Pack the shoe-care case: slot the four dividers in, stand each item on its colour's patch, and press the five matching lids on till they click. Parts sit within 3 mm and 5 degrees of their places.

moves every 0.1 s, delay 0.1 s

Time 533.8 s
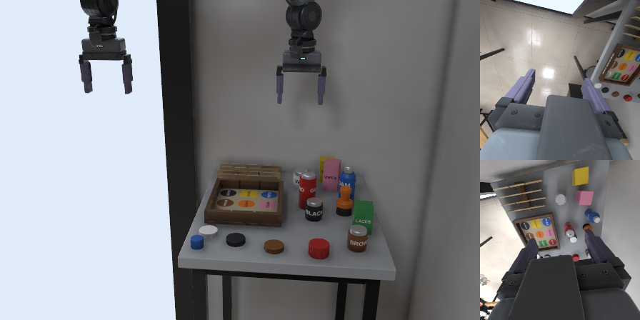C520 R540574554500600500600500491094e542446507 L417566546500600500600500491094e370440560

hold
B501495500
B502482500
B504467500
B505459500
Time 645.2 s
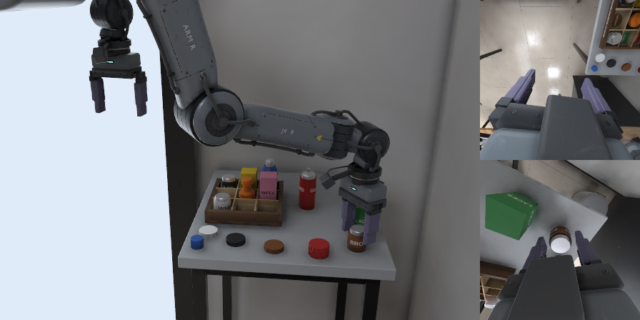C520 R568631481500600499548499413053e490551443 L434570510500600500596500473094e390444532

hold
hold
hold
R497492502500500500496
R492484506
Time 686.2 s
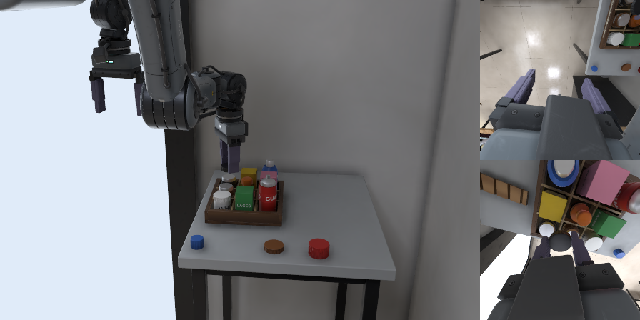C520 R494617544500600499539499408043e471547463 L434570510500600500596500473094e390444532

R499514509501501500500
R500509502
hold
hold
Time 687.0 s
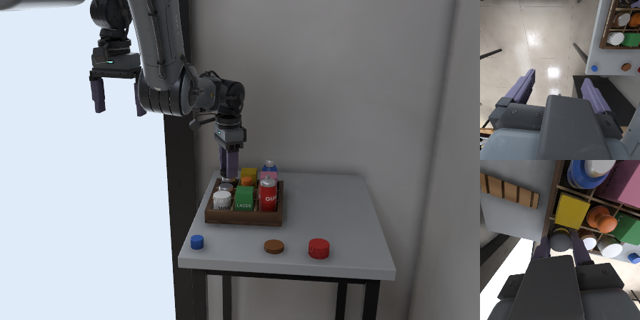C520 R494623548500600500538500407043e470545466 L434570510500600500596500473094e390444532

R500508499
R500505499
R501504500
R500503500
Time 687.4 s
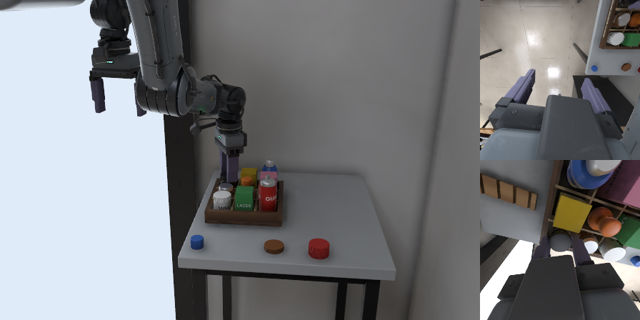C520 R494626548499600501538501407043e469545466 L434570510500600500596500473094e390444532

R500501500
R500501500
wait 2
R500501500500500500510
R500501500500500500507
hold
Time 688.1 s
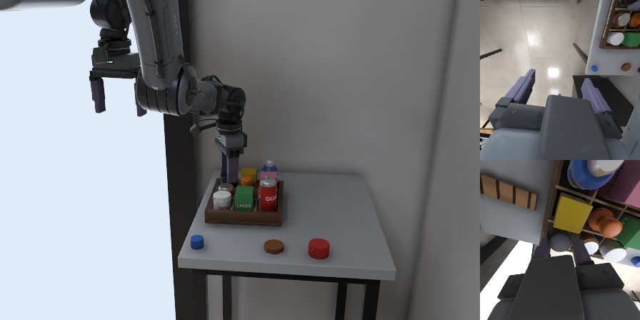C520 R494626548499600501538501407047e469545467 L434570510500600500596500473094e390444532

hold
R500497500
R500493500
R500492500
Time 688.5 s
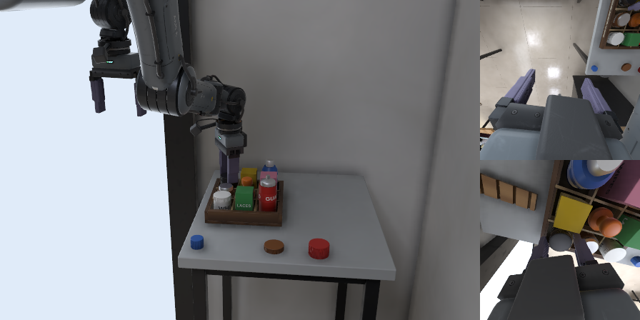C520 R494624548499600501538501407050e469546466 L434570510500600500596500473094e390444532

R500493500
R500495500
hold
hold
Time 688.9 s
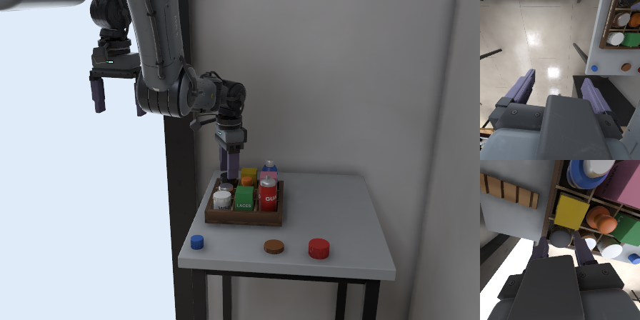C520 R494622548499600501538501407050e469546466 L434570510500600500596500473094e390444532

R500500500500500500467
hold
hold
hold
hold
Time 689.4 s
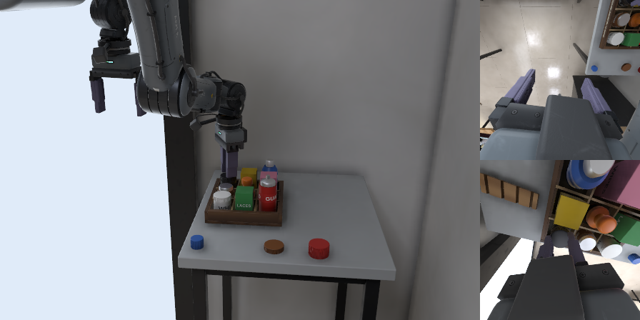C520 R494622548499600501538501407017e469546466 L434570510500600500596500473094e390444532

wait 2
R500501500
R500503500
R500504500
R500503499
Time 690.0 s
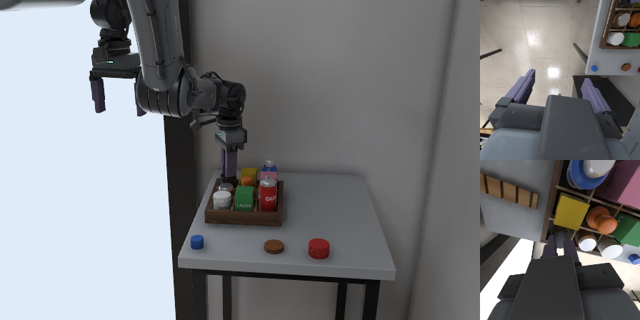C520 R494623548499600501538501407018e469546466 L434570510500600500596500473094e390444532

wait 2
R499507497
R499511495
R498514492
R497518490
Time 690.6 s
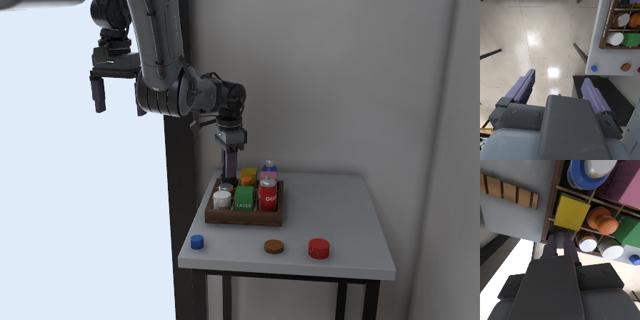C520 R494623548499600502538502407018e469546465 L435570510500600500596500473094e390444532

hold
hold
R498513493
R498509495
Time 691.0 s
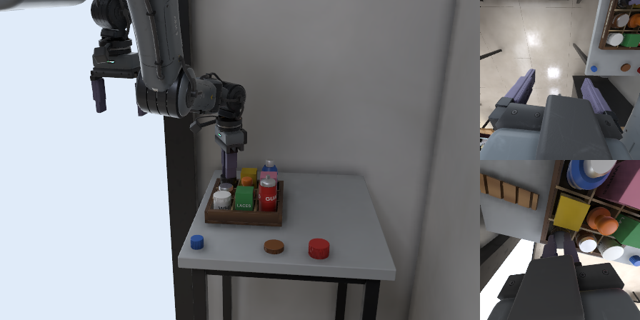C520 R494623548499600502538502407018e469546465 L435570510500600500596500473094e390444532

R499506497
R499503499
hold
hold
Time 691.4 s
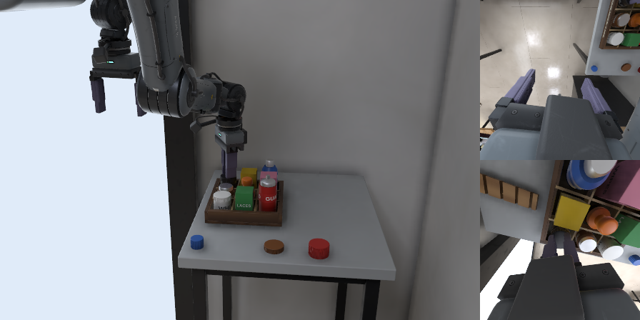C520 R494623548499600501538501407018e469546466 L434570510500600500596500473094e390444532

R500494495500499500500
R501486489500498500540
R504482476500497500540
R507483461500495500540
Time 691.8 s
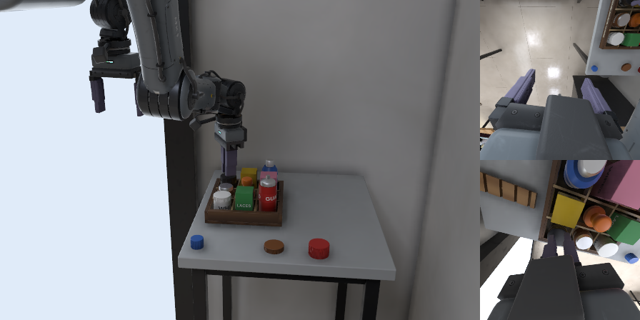C520 R495618542500600501540501408017e471549459 L434570510500600500596500473094e389444532

R510491448499492500540
R513499441499490500540
R517502439500490500535
R520503439500490500500
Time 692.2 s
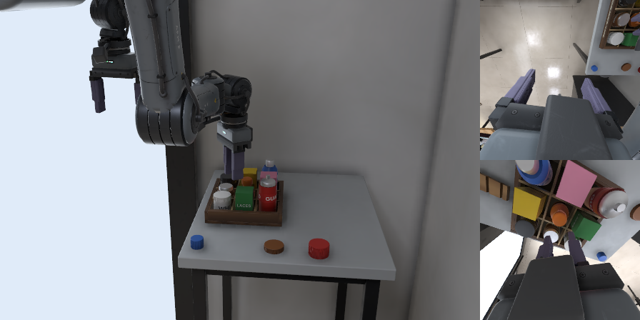C520 R500616521500600500551501414047e472555434 L434570510500600500596500473094e389444532

R523505443499490500500
R525509446499491500500
R526517450500491499500
R527526453500492499500
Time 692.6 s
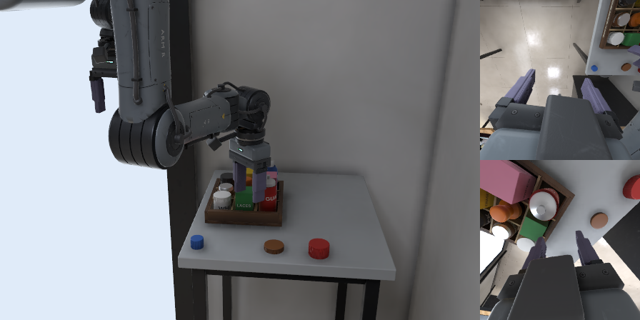C520 R511619496500600500563500422060e464554419 L434570510500600500596500473094e389444532

R524528461500493500500
R520524470500495500500
R513519482499497499500
R507516490499498499500
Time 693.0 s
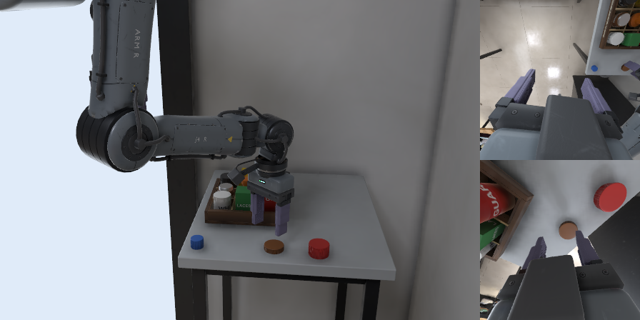C520 R520630480500600500570501429060e457553420 L434570510500600500596500473094e390444532

R503509497500499500500
hold
hold
R500500500
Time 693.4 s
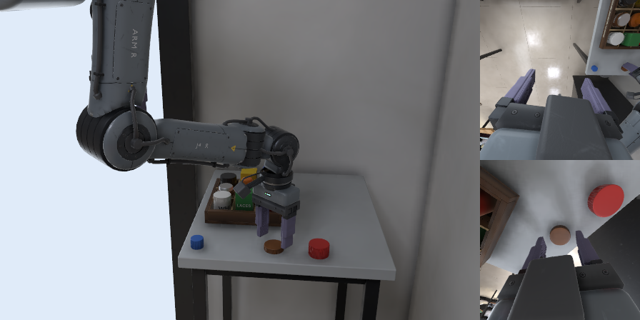C520 R521633479500600500571500430060e457554421 L434570510500600500596500473094e390444532

hold
hold
R500507500
R501514500
R500513500
